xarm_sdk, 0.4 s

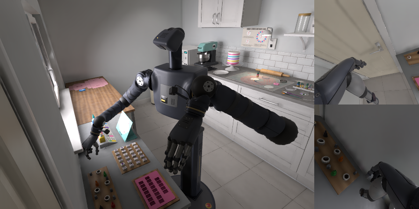R 481 -347 109, 0 0 -100, 100 3 0, 21, tips 15 22 125, 15 72 126, 6 44 74, -10 40 66, -21 39 60. L 465 324 474, 0 0 -100, -100 0 0, 96, tips 15 12 123, 21 -106 124, 4 -106 125, -13 -107 122, -28 -104 102. Base. Camera 809 578 860, -64 -63 -44, -67 74 -7
right.set_servo_cartesian([480.8, -346.8, 109.1, -179.9, 0.2, 91.9])
right.set_gripper_position(189)
right.move_thumb(15.1, 21.6, 124.6)
right.move_index(14.9, 72.3, 125.8)
right.move_middle(6.2, 43.8, 74.4)
right.move_ring(-9.9, 40.2, 65.8)
right.move_little(-21.1, 39.1, 59.8)
left.set_servo_cartesian([465.4, 324.0, 473.9, -180.0, 0.0, -90.0])
left.set_gripper_position(850)
left.move_thumb(15.1, 12.0, 123.1)
left.move_index(21.1, -105.7, 124.2)
left.move_middle(4.0, -106.2, 125.3)
left.move_ring(-12.5, -106.9, 121.5)
left.move_little(-28.1, -104.4, 102.2)
base.move(0.0, 0.0, 0.0)

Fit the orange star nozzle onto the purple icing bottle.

right.set_servo_cartesian([528.6, -260.9, 94.3, -179.9, 0.0, 104.2])
right.set_gripper_position(184)
right.move_thumb(15.3, 21.6, 124.6)
right.move_index(14.8, 71.9, 125.8)
right.move_middle(6.2, 43.9, 74.6)
right.move_ring(-9.9, 40.2, 65.7)
right.move_little(-21.6, 39.1, 59.4)
left.set_servo_cartesian([465.7, 324.0, 473.9, -180.0, 0.0, -90.0])
